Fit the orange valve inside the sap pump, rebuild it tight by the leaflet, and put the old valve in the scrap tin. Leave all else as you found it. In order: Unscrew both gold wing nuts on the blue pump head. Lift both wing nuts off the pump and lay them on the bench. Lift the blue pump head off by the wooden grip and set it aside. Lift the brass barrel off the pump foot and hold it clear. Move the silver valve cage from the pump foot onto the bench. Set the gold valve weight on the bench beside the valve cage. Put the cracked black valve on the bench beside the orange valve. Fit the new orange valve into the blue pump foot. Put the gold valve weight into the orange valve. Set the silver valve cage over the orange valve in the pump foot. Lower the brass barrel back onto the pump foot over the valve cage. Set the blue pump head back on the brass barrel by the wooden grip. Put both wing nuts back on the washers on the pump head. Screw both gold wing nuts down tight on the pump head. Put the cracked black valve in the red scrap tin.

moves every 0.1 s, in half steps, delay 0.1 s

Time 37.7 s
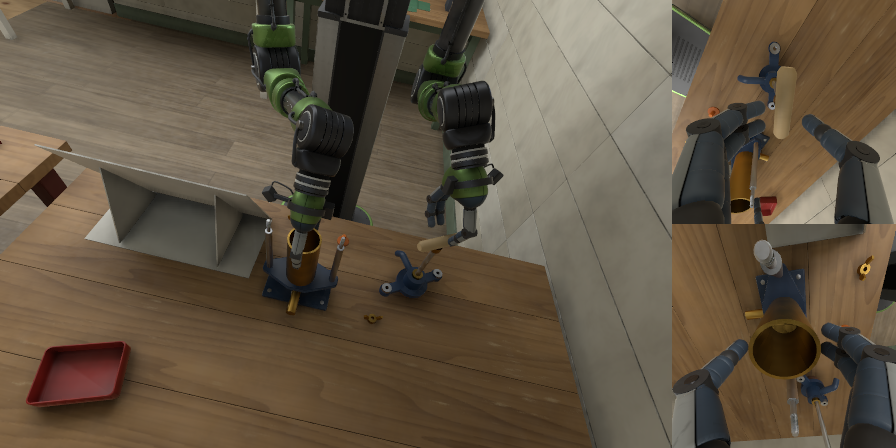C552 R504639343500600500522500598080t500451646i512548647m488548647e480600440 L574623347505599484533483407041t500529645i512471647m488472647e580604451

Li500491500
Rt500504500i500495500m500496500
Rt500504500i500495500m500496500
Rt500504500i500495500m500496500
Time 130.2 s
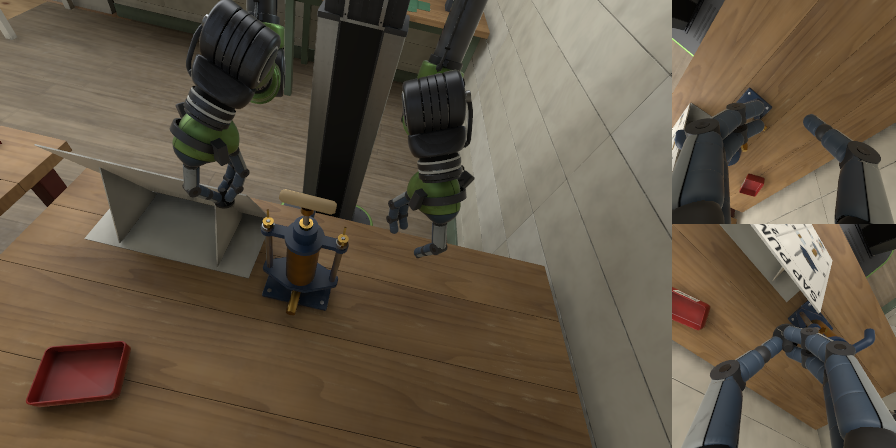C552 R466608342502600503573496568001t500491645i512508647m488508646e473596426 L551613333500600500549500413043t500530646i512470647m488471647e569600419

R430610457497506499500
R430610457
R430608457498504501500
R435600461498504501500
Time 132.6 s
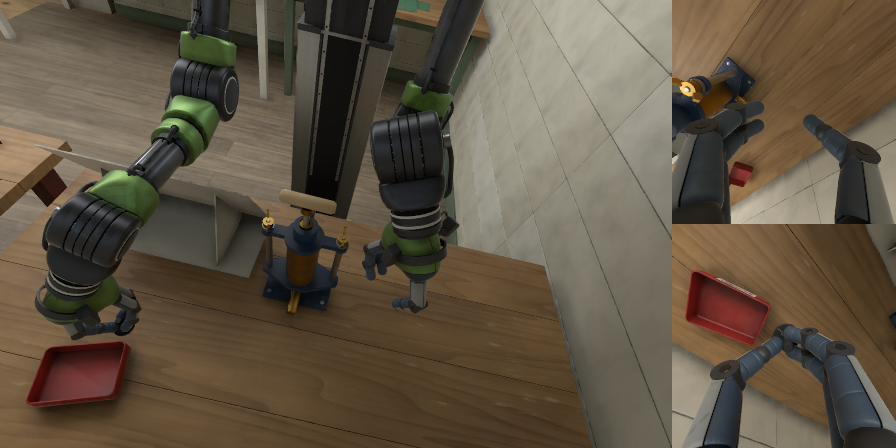C552 R426649298504600503577495563001t500491645i512508647m488508646e451592394 L537614306500600500549500413043t500530646i512470647m488471647e556600393

B532491499
B522494500
B511497500
hold
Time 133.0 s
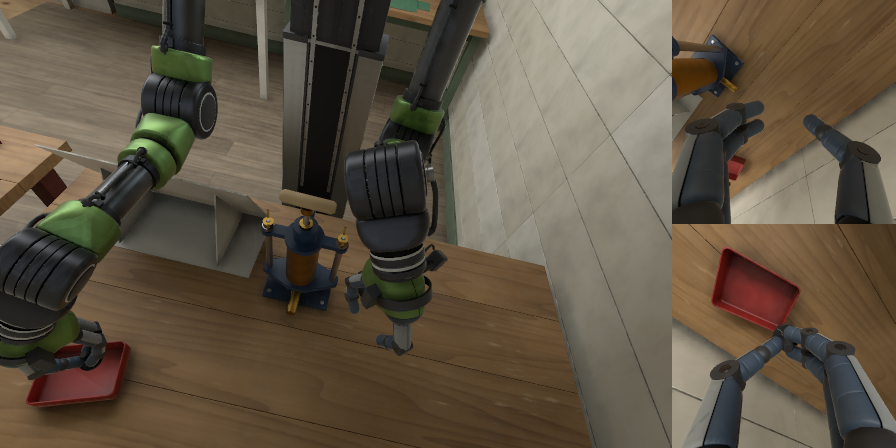C552 R419649285504600503577495563001t500491645i512508647m488508646e444593381 L530614293500600500549500413043t500530646i512470647m488471647e549600379

hold
hold
hold
hold
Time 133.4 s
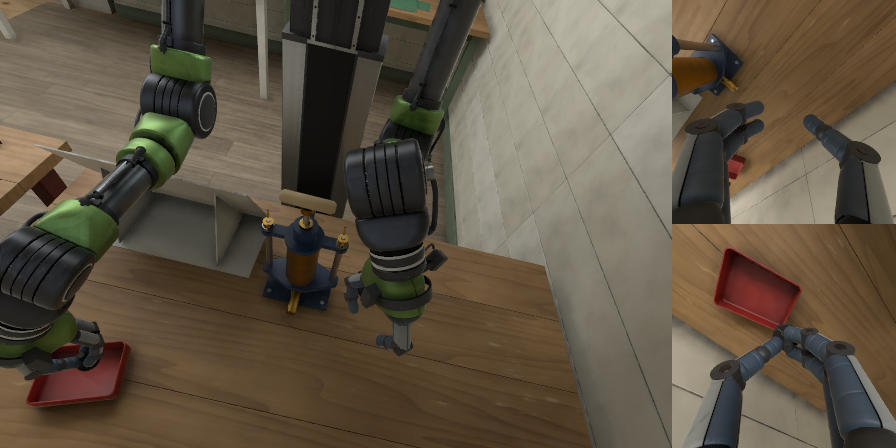C552 R419648286504600503577496563001t500491645i512508647m488508646e444593381 L531613294500600500549500413043t500530646i512470647m488471647e549600379

hold
hold
hold
R483516506500502500500
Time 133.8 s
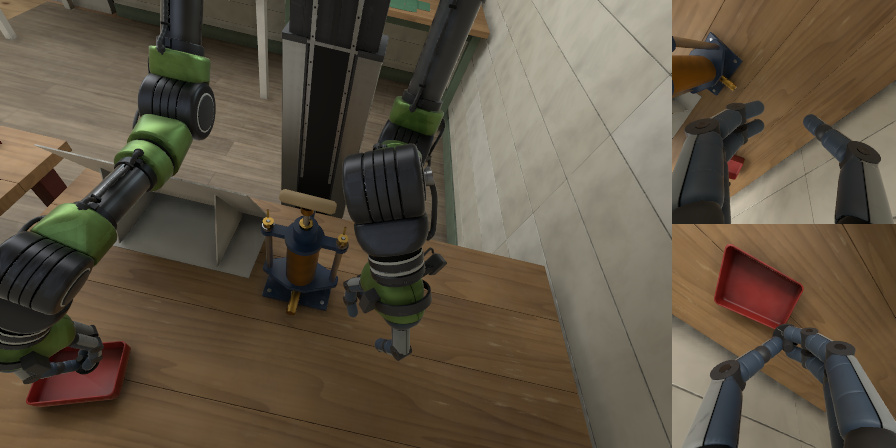C552 R419649285504600503577495563001t500491645i512508647m488508646e444592380 L530613293500600500549500413043t500530646i512470647m488471647e549600379

R462538508
R443558508501504502500
R437564510501504502500
R443558511499506503500
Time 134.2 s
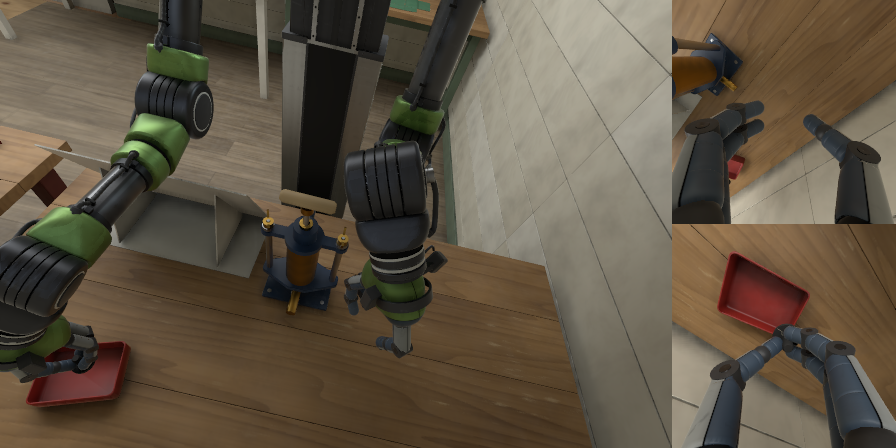C552 R414654286504600503578495562001t500491645i512508647m488508646e442592380 L531613293500600500549500413043t500530646i512470647m488471647e549600379

R452548510
R469530508
R484514505
R495504503
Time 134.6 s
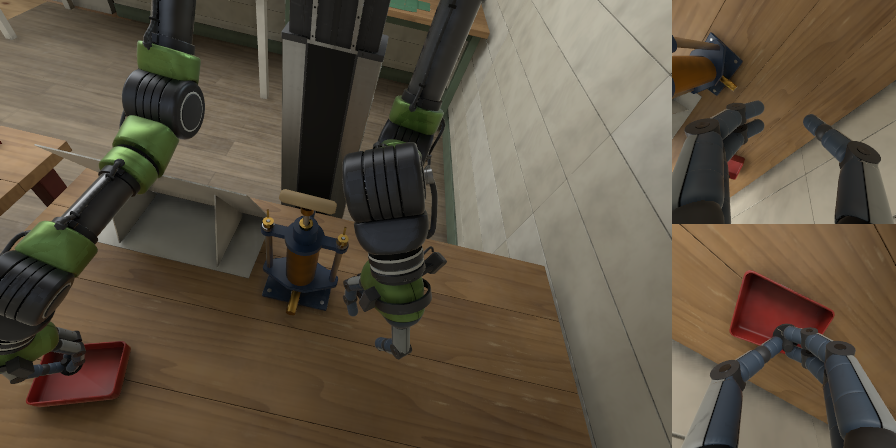C552 R405663287503600503580496560001t500491645i512508647m488508646e439591378 L530613293500600500549500413043t500530646i512470647m488471647e549600379

hold
hold
hold
hold
hold
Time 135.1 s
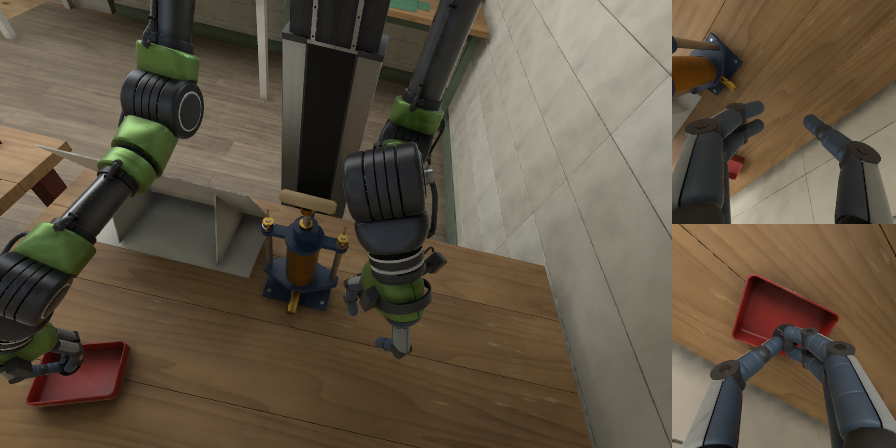C552 R404664287503600503580496560001t500491645i512508647m488508646e439591378 L530613293500600500549500413043t500530646i512470647m488471647e549600379

hold
R502498503
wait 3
R501524502502500499500
R501548502503500501500
R501564502
R502562499503500501500
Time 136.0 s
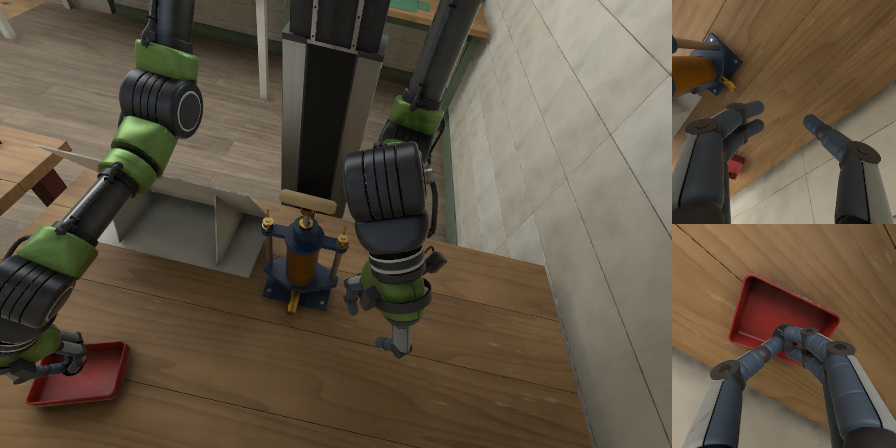C552 R404667287503600504580495560001t500491645i512508647m488508646e438590377 L530613293500600500549500413043t500530646i512470647m488471647e549600379

R503552501
R501538502
R502522503501500502500
R501508502
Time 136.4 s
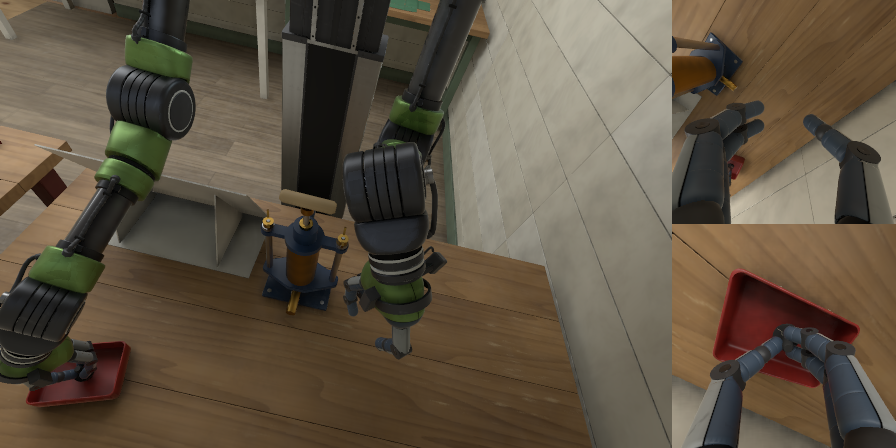C552 R405677287503600506580494560001t500491645i512508647m488508646e437586372 L530613293500600500549500413043t500530646i512470647m488471647e549600379

R501502502
hold
hold
hold
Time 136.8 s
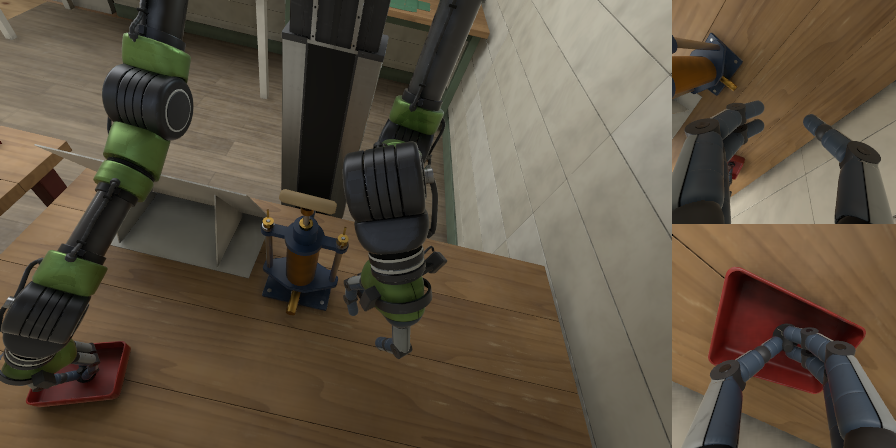C552 R405679287502600506580495560001t500491645i512508647m488508646e437585370 L530613293500600500549500413043t500530646i512470647m488471647e549600379

hold
R500500504t500502499i500498499m500498499
Rt500497500i500503500m500503500
R502502503t500491500i500508500m500509500
R501502502t500490500i500510500m500511500
Ri500510499m500510500
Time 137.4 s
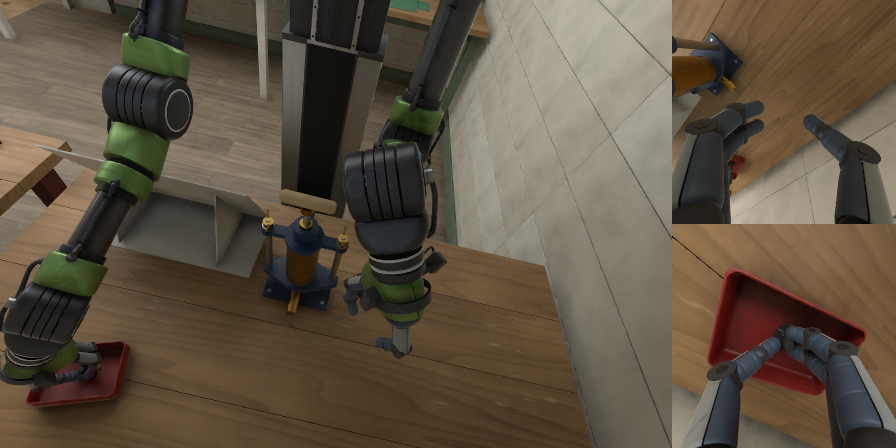C552 R405679287502600506580495560010t500486645i512512647m488512646e437585370 L530613293500600500549500413043t500530646i512470647m488471647e549600379

R501500502m500507500
Ri500503500m500502500
R501496502i500500501
R501474502
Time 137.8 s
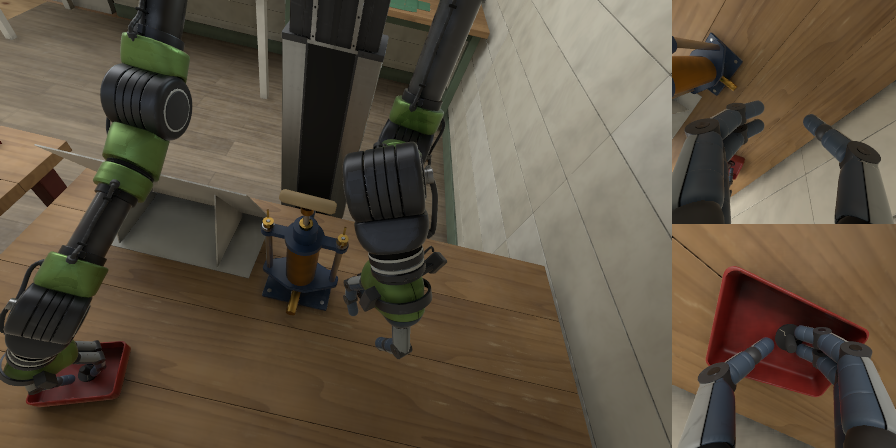C552 R405680287502600506580495560023t500480645i512520646m488520646e437585370 L530613293500600500549500413043t500530646i512470647m488471647e549600379

R500448504i500499500
R502416506
R502394511
R505384518 L501498502
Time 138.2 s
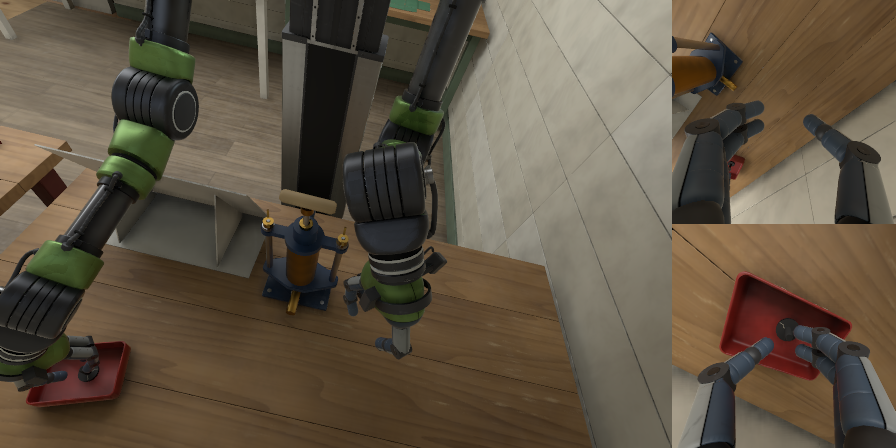C552 R405671287502600506580495560022t500480645i512519647m488520646e438588374 L530613293500600500549500413043t500530646i512470647m488471647e549600379

R506386527
R507396533
R508406535
R507420533
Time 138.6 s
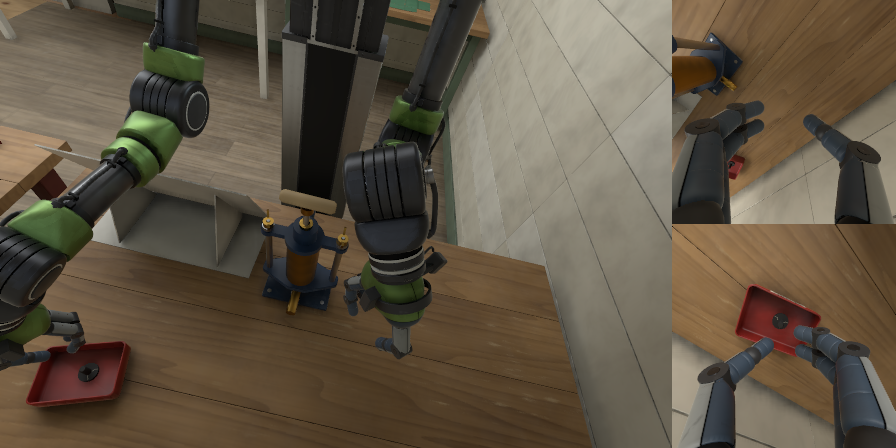C552 R405652291502600505580495560022t500480645i512519646m488519646e440593382 L530613293500600500549500413043t500530646i512470647m488471647e549600379

R505434530
R503456519
hold
hold
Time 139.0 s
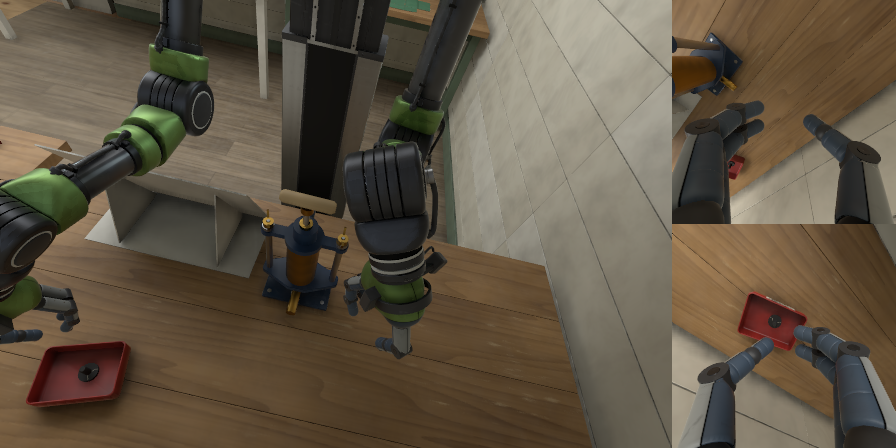C552 R406641296502600506580495560022t500480645i512519646m488519646e441595386 L530613293500600500549500413043t500530646i512470647m488471647e549600379

hold
R501498502
hold
hold
